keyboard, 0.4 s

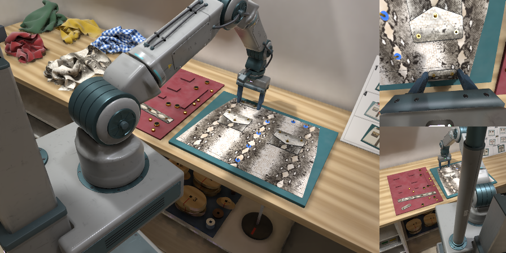R 253 686 1015, 0 100 0, -83 0 55, 73. Base. Camera 712, 2 62 78, 100 -4 0

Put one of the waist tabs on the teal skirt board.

> z10
